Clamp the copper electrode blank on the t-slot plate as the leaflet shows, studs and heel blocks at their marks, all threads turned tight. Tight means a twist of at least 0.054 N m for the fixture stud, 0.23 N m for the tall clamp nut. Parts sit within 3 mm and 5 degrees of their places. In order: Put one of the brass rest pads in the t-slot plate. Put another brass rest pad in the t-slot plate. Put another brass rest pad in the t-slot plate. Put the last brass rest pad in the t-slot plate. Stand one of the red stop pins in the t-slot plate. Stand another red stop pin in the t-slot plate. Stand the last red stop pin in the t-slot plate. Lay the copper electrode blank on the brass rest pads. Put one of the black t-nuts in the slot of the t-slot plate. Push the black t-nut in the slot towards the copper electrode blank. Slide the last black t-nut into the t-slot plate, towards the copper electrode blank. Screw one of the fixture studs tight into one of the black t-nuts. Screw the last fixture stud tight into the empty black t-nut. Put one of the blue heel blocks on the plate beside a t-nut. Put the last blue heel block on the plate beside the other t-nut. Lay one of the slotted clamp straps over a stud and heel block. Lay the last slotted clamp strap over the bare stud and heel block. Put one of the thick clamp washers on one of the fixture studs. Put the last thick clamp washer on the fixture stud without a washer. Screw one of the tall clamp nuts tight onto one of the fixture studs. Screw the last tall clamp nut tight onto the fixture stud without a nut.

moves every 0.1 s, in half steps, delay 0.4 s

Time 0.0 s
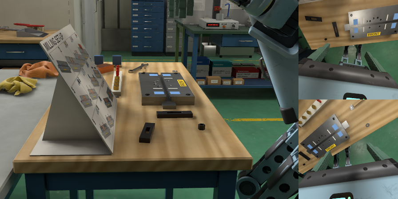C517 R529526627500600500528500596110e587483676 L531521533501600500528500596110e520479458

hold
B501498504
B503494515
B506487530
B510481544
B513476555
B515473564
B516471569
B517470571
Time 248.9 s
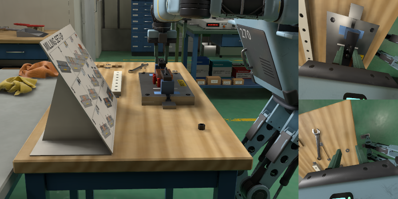C517 R538555686500600500600500508044e595510738 L516573604501600500600499506027e538509530

hold
L500500500
hold
hold
hold
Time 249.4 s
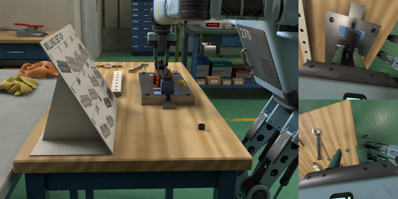C517 R538555686500600500600500508044e595510738 L516575604500600500600500506038e538510530

R499506494500500500494 L500488500
R497516486 L502476500
R496532476 L503468494e501476492
R492548465 L505464487
R489566453 L513462471
R488578443 L521464450
R490582441 L529472427
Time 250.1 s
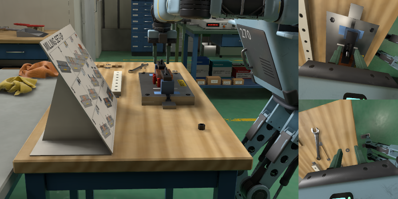C517 R538558684500600500600500508038e593510738 L516572604501600500600499506039e538509530

R490580445 L537480410e518482404
R492570457500502500500 L546484395e527482395
R495554468 L551484386e539488385
R496538484 L552484382e550492382
R500524496 L552486380e562494381
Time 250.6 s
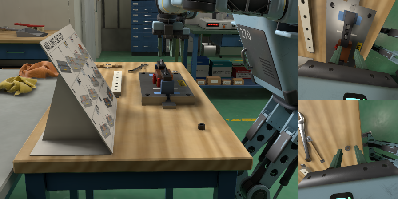C517 R536575672501600500600499508038e580515735 L520563594500600500600500506039e539503518

R500512500 L550486380e573496386
L552486380e583504391
L552486380e596502398
L552490378
L552490380
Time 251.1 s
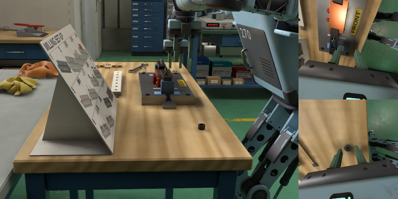C517 R534589665501600499600499507038e571520732 L535558560500600501600500506039e551500487

L552492380
L550494378
L550496378500502498500
L552498380
L550500384
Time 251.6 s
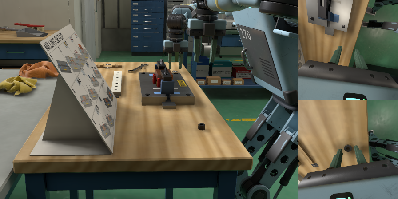C517 R534589665501600499600499507038e571520732 L548555527500600501600500506039e579502459

L544506399
L534510420
L521512446
L511512469
L505508485
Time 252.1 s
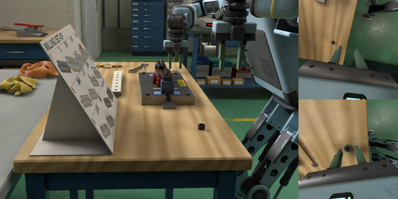C517 R534589665501600499600499507038e571520732 L562554495500600501600500505039e618510447

hold
hold
hold
hold
R500508498e494496497
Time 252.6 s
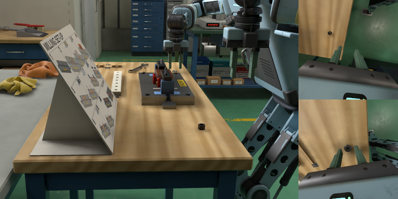C517 R534589665501600499600499507038e571520732 L566557485501600501600499505039e633512448

R500516498502498500500
R498518498
R498518498
R500512500
R500504500500500500462
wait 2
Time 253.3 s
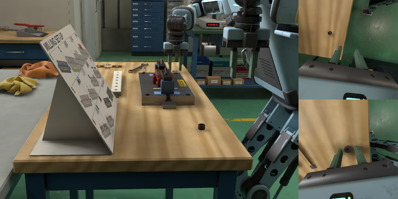C517 R534592664501600500600499508038e569521731 L566557485501600500600499505039e633512448

hold
hold
R500492500
R500480496
R494470481
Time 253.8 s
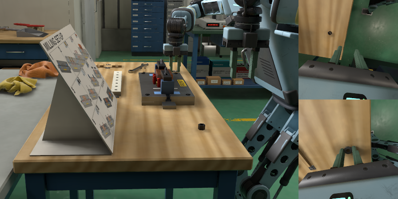C517 R534593664501600500600499508024e569521731 L566557485501600500600499505039e633512448

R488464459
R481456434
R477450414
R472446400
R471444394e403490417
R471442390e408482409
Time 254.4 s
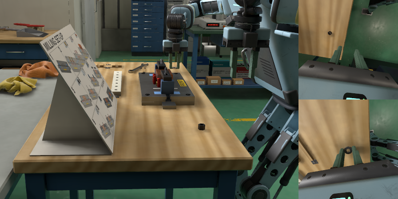C517 R533587660501600500600499508024e565521729 L566557485501600500600499505039e633512448

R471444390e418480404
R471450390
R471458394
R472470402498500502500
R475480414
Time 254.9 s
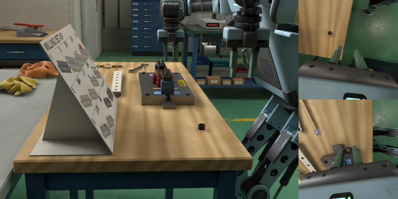C517 R526574636501600501600499508026e540520709 L566557485501600500600499505039e633512448

R481492434
R487502455
R494512477
R497516492
R500512500
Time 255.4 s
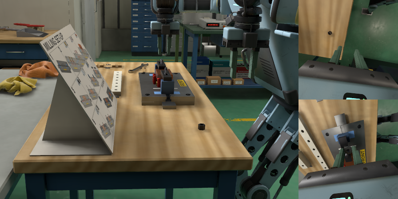C517 R518562606500600500600500508024e525516683 L566557485501600500600499505039e633512448

hold
hold
hold
R498500500
R496504500
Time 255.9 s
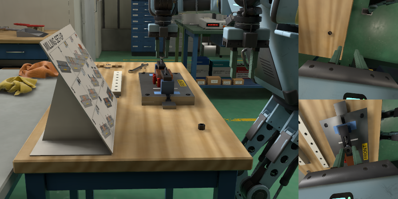C517 R517565600500600500600500508024e523517677 L566557485501600500600499505039e633512448

R498508500
R498510500
R498508500
R500508500
R500510500
R500510500
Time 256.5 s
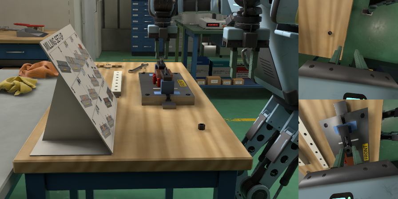C517 R516566600500600500600500508024e523518677 L566557485501600500600499505039e633512448

R500510500
R500510500
R500510500
R500508500500502500500
R500506500500502500511
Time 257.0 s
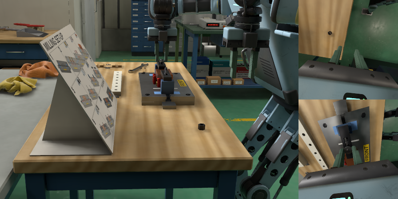C517 R516568600500600500600500508024e523519677 L566557485501600500600499505039e633512448

R500504500500500500500
hold
hold
hold
hold
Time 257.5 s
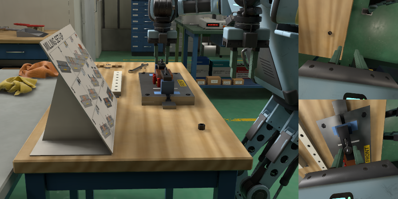C517 R516571600500600500600500507035e524520677 L566557485501600500600499505039e633512448

R500490500
R500478500
R500462500e498472498
R500452500
R500458500
R500472500
R500486500
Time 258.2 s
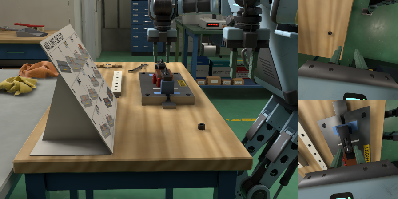C517 R516568600500600500600500507035e524519677 L566557485501600500600499505039e633512448

hold
hold
B501500501
B509498507
L500500500 B524495519
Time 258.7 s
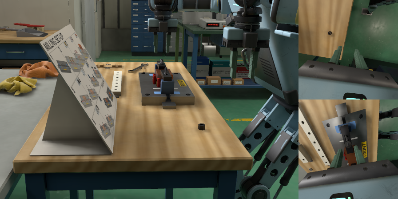C517 R516559600500600500600500507035e523514676 L566557485501600500600499505039e633512448

B539492530
B547491537
B548491537
B540492531
B526495521
B510498509
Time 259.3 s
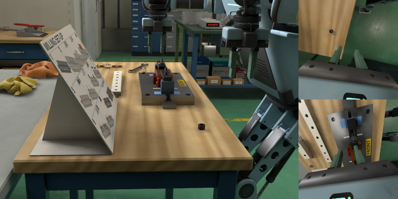C517 R510559596500600500599500511035e510514672 L565556483500600500600500509039e632512449

hold
hold
hold
hold
hold
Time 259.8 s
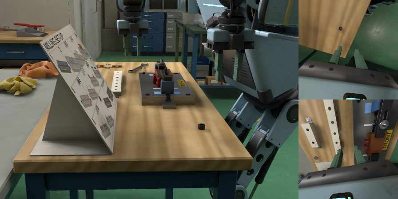C517 R488560583501600500598499522035e484514660 L554557477501600501598499520039e627512451

hold
hold
hold
hold
R490504500494506502503
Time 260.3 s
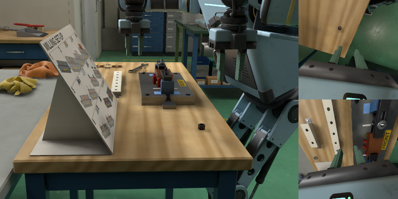C517 R489560584500600500598500522035e485514661 L556557477501600501598499520039e628512451

R478506497486512503500
R458514494480518503500
R438520491476520503500
R417528484472524503500
R405532476470524501500
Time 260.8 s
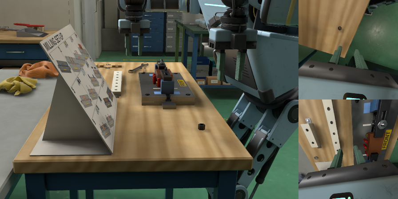C517 R489560584500600498598501520038e485514662 L556557477501600501598499520039e628512451

R405534468470524501500
R408534462470524501500
R412534452472522499500
R417534442476518499500
R421538432482512499500
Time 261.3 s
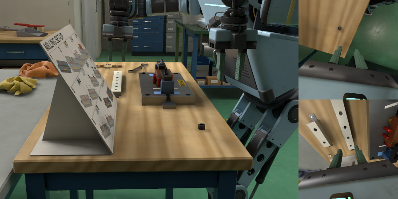C517 R473565581496598478600504502038e487522669 L556557478501600500598499520039e628512451

R427540425490506500500
R439542425496502502500
R451540430
R464534444
R478528461
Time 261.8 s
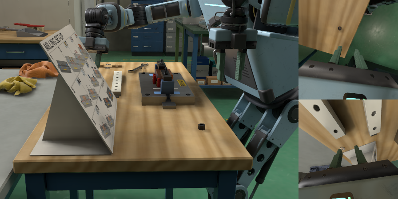C517 R447575566492589456598500481038e487531659 L556557478501600500598499520039e628512451

R491524480
R498518490
R500510498
hold
hold
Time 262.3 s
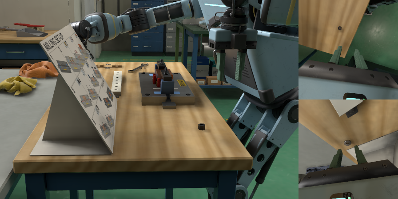C517 R435586550491588454598499480038e489533634 L556557477501600500598499520039e627512451

hold
R500502498
R500506496
R502508496
R502510498
R500512498
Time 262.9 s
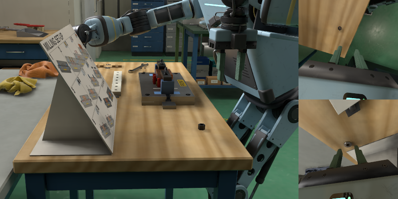C517 R434588549491588454598500480038e490534632 L556557477501600500598499520039e628512451

R500512500
R500510500
R500510502500502500500
R500508500
hold
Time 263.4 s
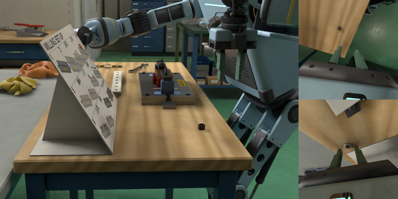C517 R435590548491588454598500480038e490535631 L556557477501600500598499520039e628512451

R500500500
hold
hold
hold
hold
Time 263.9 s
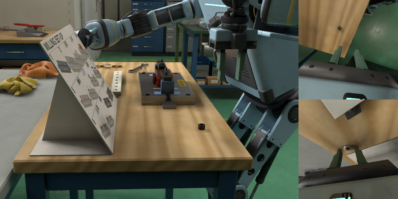C517 R435592548491588454598500479038e491536631 L556557478501600500598499520039e628512451

hold
hold
R500500500500500500462
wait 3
R500496500
R500488500
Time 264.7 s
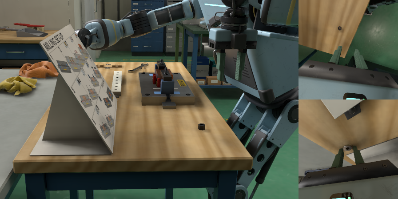C517 R435592548491588454598500479030e491535631 L556557477501600500598499520039e628512451

R500474500
R500452500
R500430498
R500416498
R500412500
R500420500
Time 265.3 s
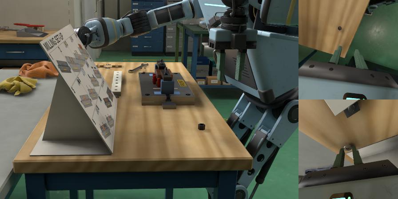C517 R435589548490588454598500479024e490534632 L556557477501600500598499520039e628512451

R502432500
R512452501500498500500
R524468501498496500500
R546480504498494500500
R568484509498492500500
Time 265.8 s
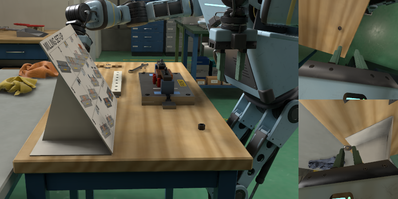C517 R435568548490588454598500479024e487524634 L556557477501600500598499520039e628512451

R582488510498492500500
R588490510498490500500
R592494510498490498500
R592496510498488498500
R594498510498488500500
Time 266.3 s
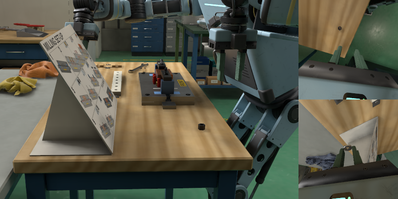C517 R444559549492588453599500483024e486522643 L556557477501600501598499520039e628512451

R592498510498488500500
R592498510498488500500
R592500510498488502500
R592502510498488502500
R592502508498488500500
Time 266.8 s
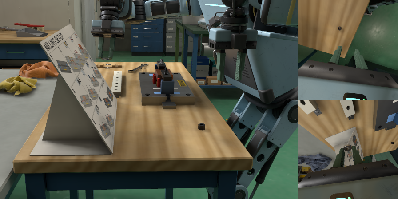C517 R469557552495587450600501493024e486524654 L556557477501600501598499520039e628512451

R592504510498488500500
R592506510496490500500
R588508510496492502500
R584512510498492502500e500506492
R568514507500492500500
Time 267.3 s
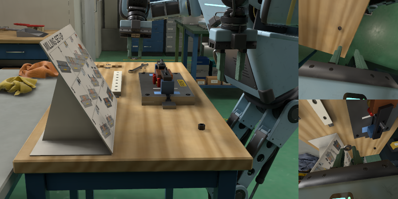C517 R494557555499585448600503503024e486527659 L556557478501600501598499520039e628512451

R544516504498494500500
R522522503
R508522502500498500500
R502514500
hold
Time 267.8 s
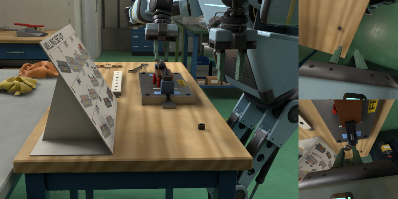C517 R516559558503584446599504511024e487529658 L556557478501600501598499520039e628512451

hold
hold
R500502500
R500506500
R500508500
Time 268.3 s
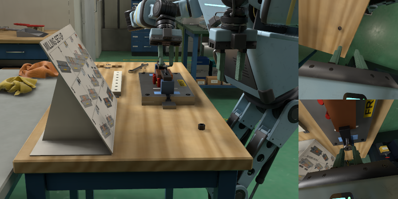C517 R519563559504584445599504513024e487532659 L556557477501600500598499520039e628512451

R500510500
R500514500
R500500500
hold
hold
hold
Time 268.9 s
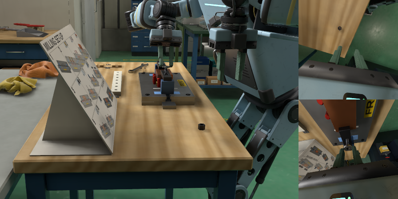C517 R519564559503583445599504513024e487533659 L556557478500600500598499520039e628512451

hold
hold
R500494502
R500490502
hold
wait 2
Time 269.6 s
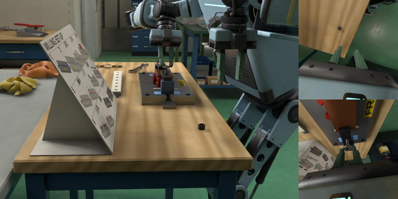C517 R519564559504584445599504513024e487533658 L556557478501600500598499520039e628512451

R500502500
R500504500
R502508500
R500510500
R500510500
R500510500
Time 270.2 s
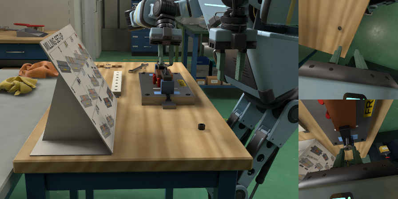C517 R519563559504584445599504513024e487532659 L556557477501600500598499520039e628512451

R500512500
R500512500
R500510500
R500510500
R500510500
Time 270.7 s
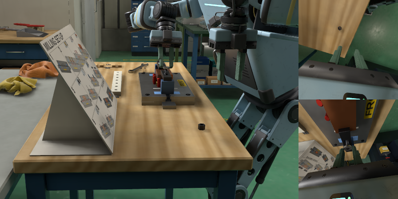C517 R520565559504584445599504513024e488534659 L556557478501600500598499520039e628512451

R500510500
R500506500500500500511
hold
hold
hold
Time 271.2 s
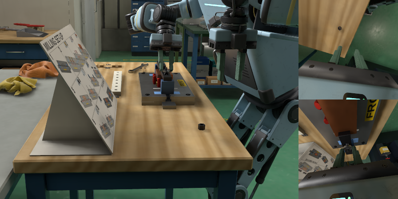C517 R520568559504584445599504513024e488536659 L556557478501600500598499520039e628512451

hold
hold
hold
R500500500
hold
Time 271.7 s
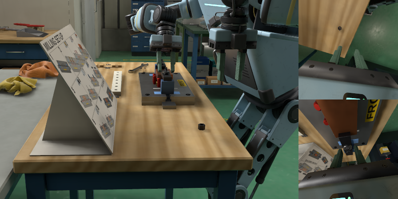C517 R520569559504584445599504513035e488536659 L556557477501600500598499520039e628512451

hold
R500490500
R500480502
R496474504500498502500
R489474512502496502496
R477478527506494504500
R462486544508492506500
R445494562508488506500
R432502577510486506500e514476585
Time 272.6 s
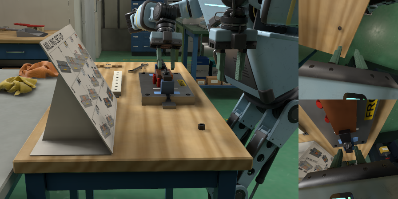C517 R519565559504584445599505513035e488534659 L556557477501600500598499520039e628512451

R424506587512486509500e520474589
R420508590512484509500e526478585
R418510594514484509500
R418512594514482509500
R418514594514480509500
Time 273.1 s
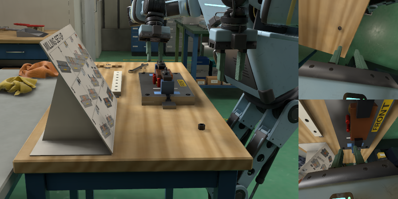C517 R507563573503587452597509523031e489528674 L556557477501600501598499520039e628512451

R420516592516480509500
R420516594516480509500
R420516592516478509500
R420518594516478507500e515488523
R420520594516478507500e509488514
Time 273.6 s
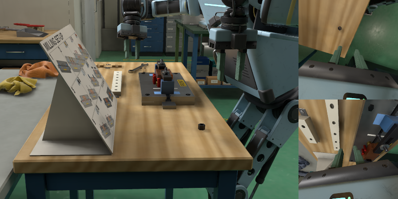C517 R485565598503593463591513540031e497524694 L556557478500600501598499520039e628512451

R420520592516480507500
R420520590516480507500
R420522592516480505500
R420524592514480505500
R422526591514482505500
